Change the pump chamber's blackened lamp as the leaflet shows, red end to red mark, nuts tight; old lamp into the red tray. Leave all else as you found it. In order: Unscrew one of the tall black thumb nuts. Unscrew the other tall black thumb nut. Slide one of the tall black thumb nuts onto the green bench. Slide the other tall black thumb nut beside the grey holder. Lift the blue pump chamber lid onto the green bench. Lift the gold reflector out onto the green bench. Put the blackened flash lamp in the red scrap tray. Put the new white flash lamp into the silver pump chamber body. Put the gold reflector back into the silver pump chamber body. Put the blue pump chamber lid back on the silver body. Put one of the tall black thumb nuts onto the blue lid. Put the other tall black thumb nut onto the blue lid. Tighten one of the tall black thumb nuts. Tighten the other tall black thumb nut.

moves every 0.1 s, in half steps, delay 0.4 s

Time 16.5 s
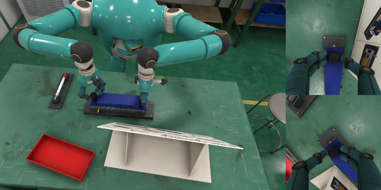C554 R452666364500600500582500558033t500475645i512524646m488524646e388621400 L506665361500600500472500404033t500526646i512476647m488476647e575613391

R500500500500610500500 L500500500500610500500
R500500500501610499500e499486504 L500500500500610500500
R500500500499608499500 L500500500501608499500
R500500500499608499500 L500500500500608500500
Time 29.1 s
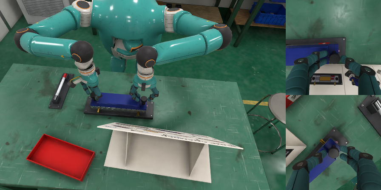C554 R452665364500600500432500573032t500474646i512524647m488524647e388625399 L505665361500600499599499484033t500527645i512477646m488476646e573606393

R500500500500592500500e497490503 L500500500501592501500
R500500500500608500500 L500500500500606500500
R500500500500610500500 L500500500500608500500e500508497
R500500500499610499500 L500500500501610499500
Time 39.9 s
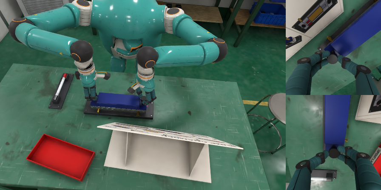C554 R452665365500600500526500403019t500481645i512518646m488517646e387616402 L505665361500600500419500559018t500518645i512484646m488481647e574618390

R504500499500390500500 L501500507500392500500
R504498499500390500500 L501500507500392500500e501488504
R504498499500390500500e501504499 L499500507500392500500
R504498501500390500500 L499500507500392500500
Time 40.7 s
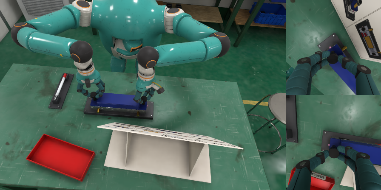C554 R452665364500600500594500535019t500481645i512517646m488517646e388620400 L506665360500600499449499414018t500518645i512484646m488482646e575613391

R501500501500390500500 L494500506500392500500e496482504
R500500500500390500500 L497500503500392500500
R500500500501392501500 L497500503500392500500
R500500500501392501500 L497500503500390503500
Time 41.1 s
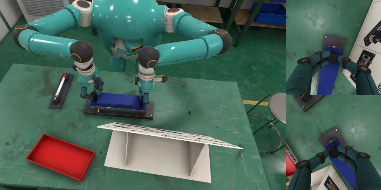C554 R452665364500600500536500593019t500482645i512518646m488517646e388622400 L506665361500600499530499405018t500519645i512484645m488482646e575610392

R500498500500396500500e501504499 L497500503500396503500
R499496501500422500500 L496498501500422500500
R499494501500452500500 L497496500500452500500
R500496500500476500500 L497496500500478500500
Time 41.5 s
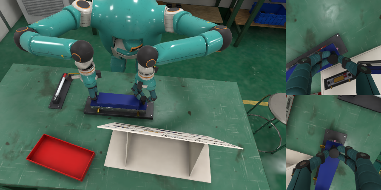C554 R452665364500600500455499589019t500482645i512518646m488517646e389625399 L506665361500600499591499458018t500519645i512484645m488482646e574607393

hold
hold
L499498501500500503500
hold
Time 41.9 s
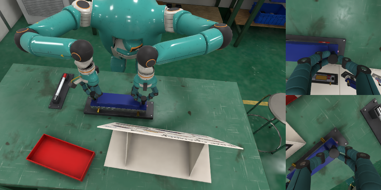C554 R452664364500600500423500564019t500482645i512518646m488517646e389625399 L506664361501600500600499498018t500519645i512484646m488482646e574606393

Lt500487496i500506498m500511497
R500498500 L501498499500502500500t500490496i500505498m500509497
R497490500500504500500e497484503 L507490499500514500500t500490497
R492482500500512500500e492472508 L516482499500530500500e506500503
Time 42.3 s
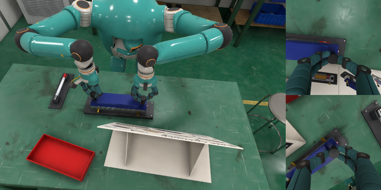C554 R452664364500600500423500563019t500482645i512518646m488517646e389625399 L506664361500600500600500499018t500519645i512484646m488482646e574605394

R475486503500536500500e477472517 L530486499500558500500e523498511
R455498503500560500500e465486524 L544498499500586500500
R445504504500574500500e458494528 L549504499500598500500t500489496i500506498m500510496
R443506503500578500500e459494530 L549504496501598499500t500487495i500507498m500512496
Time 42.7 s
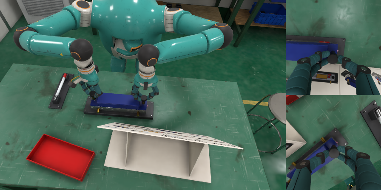C554 R451662364500600500425500567019t500482645i512518646m488517646e388622400 L507662361500600500599500487019t500519645i512484646m488481647e575605394

R443506503500578500500 L549504496501598499500t500486494i500508497
R443508503500578500500 L551506497501600499500t500485494i500509497m500513495
R449512503500580500500 L548508497500600500500
R455520503500580500500 L542514497501600501500e533514518
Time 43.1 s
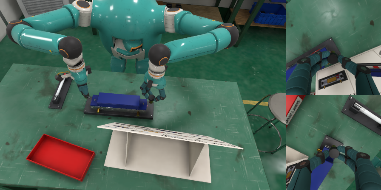C554 R440662365500600500469500595019t500482645i512518646m488517646e380619406 L518662361500600499568500427019t500518645i512484646m488481646e583608398

R467536501500578500500 L534524497503598500500e525514514
R480552500500576500500 L527536499501598499500e521520510
R492560500500570500500 L516550499500600500500e516526504
R497556500500560500500 L504558499500596500500e507524499
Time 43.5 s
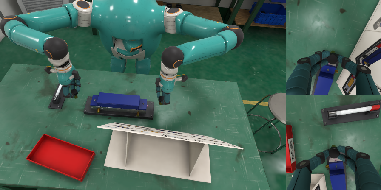C554 R429665366500600500529500596019t500482645i512518646m488517646e372620412 L528664360499600500498500400018t500518645i512484646m488481646e591612401

R500538500500538500500 L500552500500574500500
R500522500500516500500 L500538500500550500500
R501514501 L499526501500526500500
R501514501 L499518501t500491497i500506498m500510497
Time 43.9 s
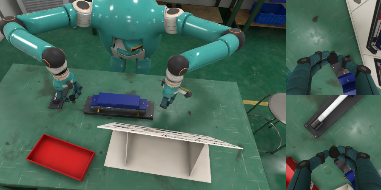C554 R426678366500600501574500568019t500482645i512518646m488517646e369624414 L532674360500600500431500428018t500518645i512484646m488481646e594617402

R500508500 L500510500
Lt500490496
Lt500488496i500507498m500512496
R500506500500500500500 Lt500486495i500508497m500513496
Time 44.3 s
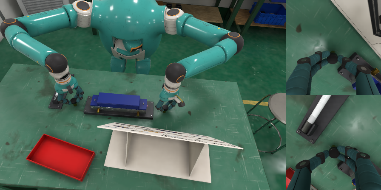C554 R426681366500600500578500562019t500482645i512518646m488517646e369625414 L532681360500600500416500446018t500518645i512484646m488481646e594620401

Li500509497m500514495
R500500500 L500500500500500500500
hold
hold
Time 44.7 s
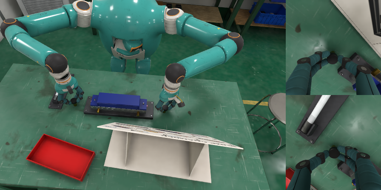C554 R426681366500600500578500562019t500482645i512518646m488517646e369625414 L532681360500600500416500446018t500518645i512484646m488481646e594620402

hold
R500500500 L500500500
hold
hold
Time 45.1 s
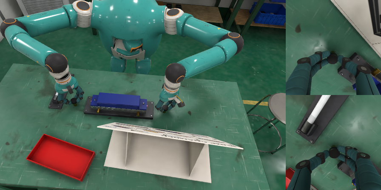C554 R426681366500600500578500562019t500482645i512518646m488517646e369625414 L532681360500600500416500446018t500518645i512484646m488481646e594620402

hold
Rt500514495i500490497m500490496 Lm500513496
Rt500507498i500495499m500495499 Lt500493498i500504499m500506498
Rt500499500i500501500m500500501 Lt500501500i500499500m500499500
Rt500499500i500501500m500502500 Lt500502500i500498500m500498500
Rt500497500i500503500m500503500 Lt500503500i500497500m500497500
Rt500497500i500504500m500504500 Lt500503500i500496500m500497500
Rt500493500i500507500m500507500 Lt500507500i500492500m500493500
Lm500495500
Li500495501
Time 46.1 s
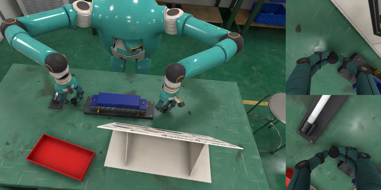C554 R426681366500600500578500562023t500480645i512520647m488519647e369625414 L532681360500600500416500446023t500520646i512482646m488479647e594620402

Rt500498500
Lt500501500
R500486500499508499500 L500486500
R499464499500518497500m500501500 L500464500500504500500i500499500
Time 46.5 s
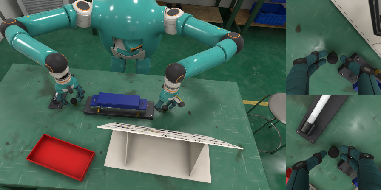C554 R426681366500600500578500562037t500473645i512527647m488526647e369625414 L532681360500600500416500446037t500527646i512474646m488473647e594620402

R497458500499542493500t500495500i500505500m500506500 L500442500501528501500t500509500i500491500m500491500
R499466501497572489500 L500426500501562501500t500517500i500483500m500483500
R499474501500590486500m500504500 L492424500499584501500t500516500i500484500m500484500
R499476501504594484500e484486521 L477434503497592503500
R499478501506594483500e484482524 L455456503494590506500
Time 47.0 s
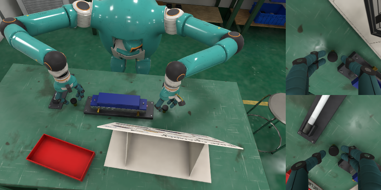C554 R426676366502600500585499553038t500472645i512527647m488527647e368623415 L532675360500600500414500450039t500528646i512473647m488473647e594618402

R499478501506596483500 L432478503493586510500e472496480
R499480501508594483500 L415494506490584513500e467502476
R497478500511594480500 L408500507484580513500e465510473
R499478499514594480500 L408506507483578511500e460512472
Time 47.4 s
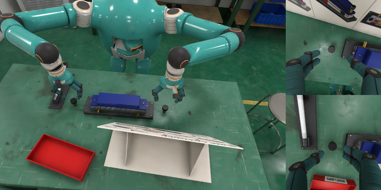C554 R426670366511599496599489489047t500467645i512532647m488532647e365620420 L528660360497600499401498510072t500545646i512456647m488456647e591614401

R500478500516592479500 L407504506480580511500
R499478501517592477500 L407504506479580510500
R499480501520590477500 L407506506476578510500
R499484501517566483500 L412504506476570510500
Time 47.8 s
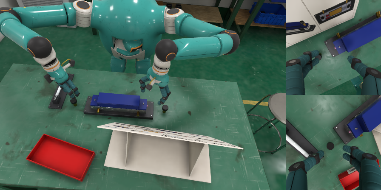C554 R426665366520598492564481425047t500467645i512532647m488532647e362618425 L509659361487599494427494568073t500546646i512455647m488456647e583616395

R500492500508530492500 L424504506476562507500
L449502503483542503500
L479500501493518501500
hold
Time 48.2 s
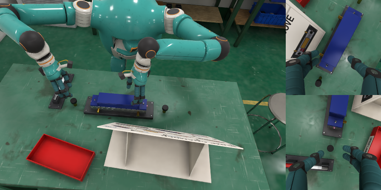C554 R426660366529595488500488401047t500467645i512532647m488532647e359616429 L488660363474596489478506597073t500546646i512455647m488456647e572619389

hold
hold
L500506500t500499500i500501500m500501500
L500530500t500497500i500502500m500502500e506510500
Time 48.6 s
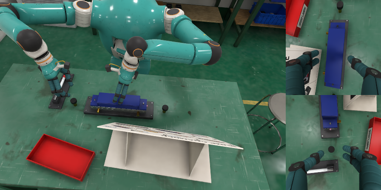C554 R426660366530594488492490401047t500467645i512532647m488532647e359616429 L479660363469594486503515599073t500546646i512455647m488456647e568621387

L501556499t500488499i500509499m500509499e510522501
L501558499t500497500i500502500m500502500e507524499
L500546497t500488498i500510499m500510499
L500526500501502501500t500504500i500498500m500498500
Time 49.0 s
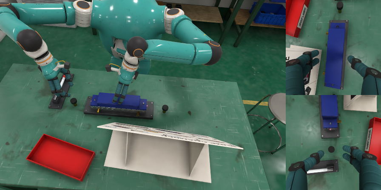C554 R426660366530594488492490401047t500467645i512532647m488532647e359617429 L479661363469594486503515599072t500545646i512456647m488456647e569622387

hold
L500500500500500500500t500507501
Lt500495500i500505500m500505500
L500500500t500495500i500505500m500505500
